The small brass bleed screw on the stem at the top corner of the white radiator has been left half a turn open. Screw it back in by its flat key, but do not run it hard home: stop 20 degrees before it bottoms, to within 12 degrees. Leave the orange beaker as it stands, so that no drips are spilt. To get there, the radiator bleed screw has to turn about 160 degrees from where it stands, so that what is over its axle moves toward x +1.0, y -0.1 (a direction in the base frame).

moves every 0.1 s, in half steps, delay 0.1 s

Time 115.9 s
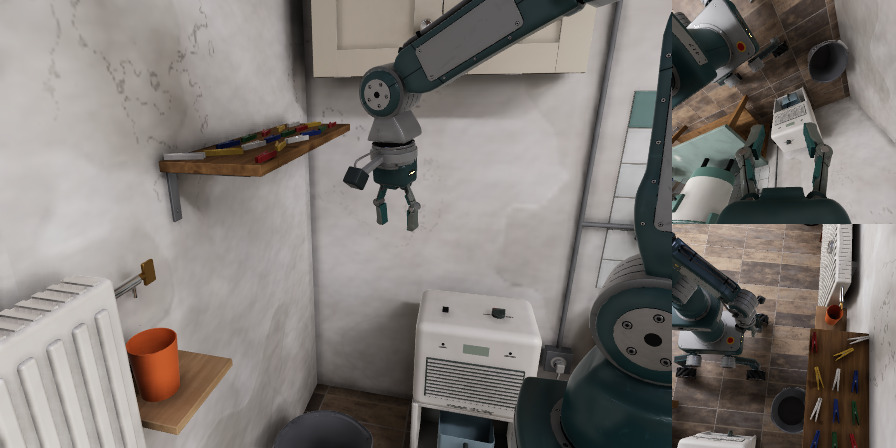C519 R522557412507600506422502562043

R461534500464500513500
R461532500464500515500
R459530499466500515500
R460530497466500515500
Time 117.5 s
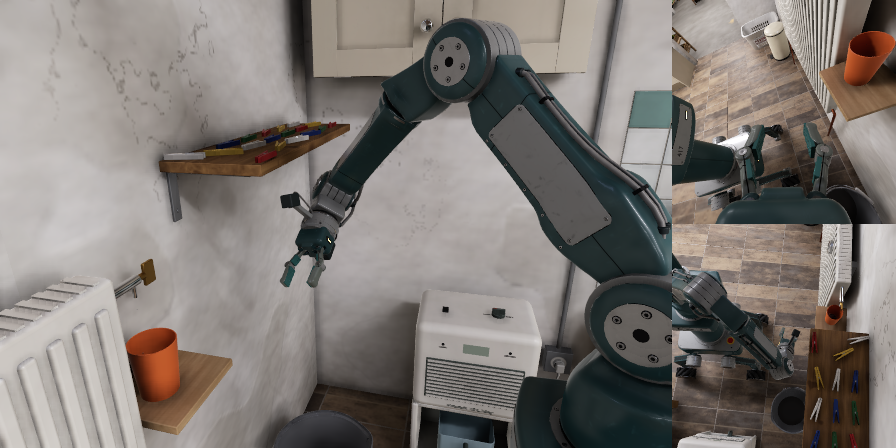C519 R479582412471547417413522543043

R432508502469496520500
R426502500469496522500
R420496499469496522500
R413488497471494522500
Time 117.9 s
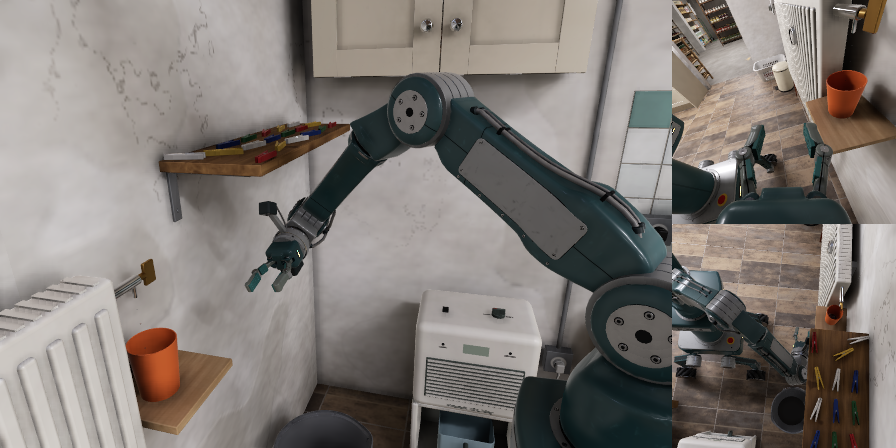C519 R463583412468522408408518536043

R405478496475492523500
R402466491480490524500
R407456486487490522500
R424454483492494517500
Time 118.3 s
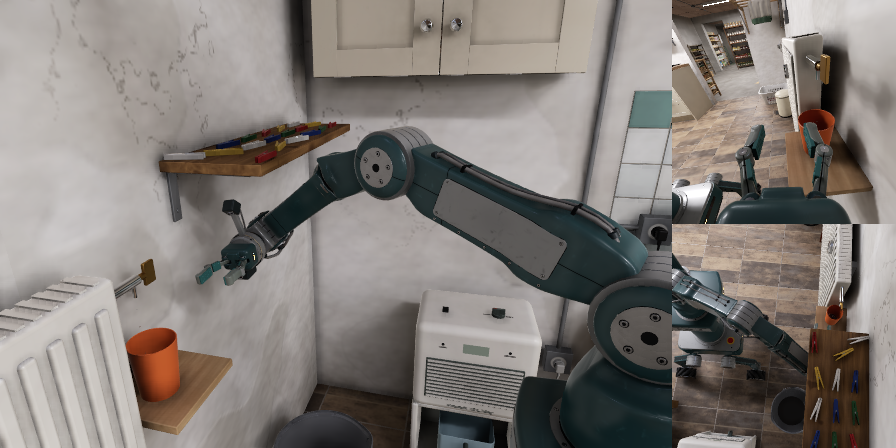C519 R445579411473504404404508527043

R444458484495498513500
R462464488498500510500
R473472490501500506500
R487482495
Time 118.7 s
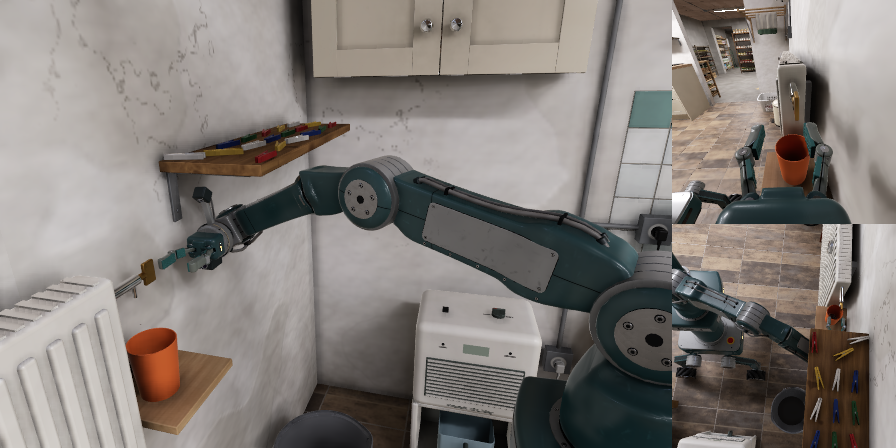C519 R434571409475500403403501525043

hold
hold
hold
hold
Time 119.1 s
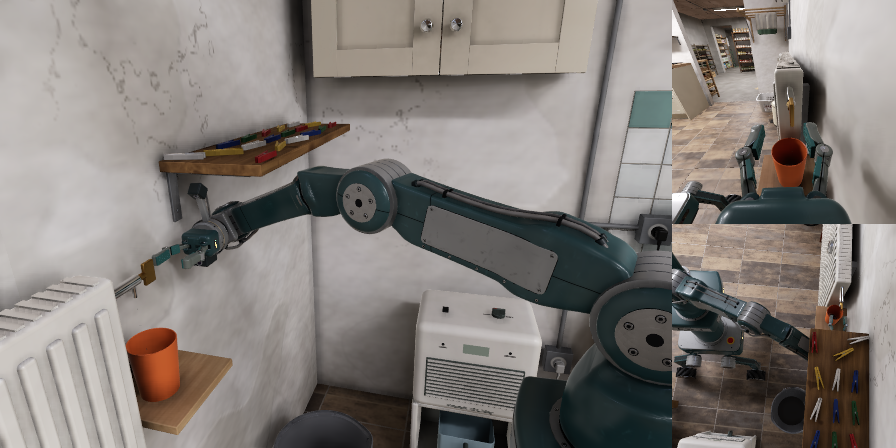C519 R432570408475500403403500525043

hold
R503494497
hold
hold
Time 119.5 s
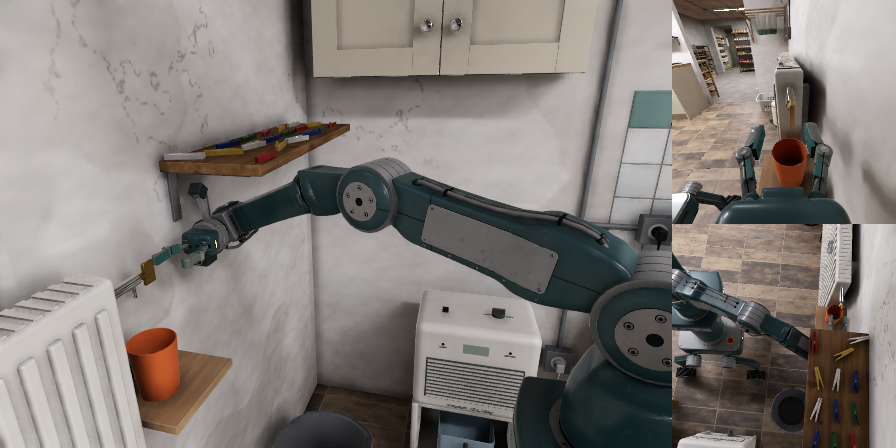C519 R433570408475500403403500525043

hold
R502496498
hold
hold
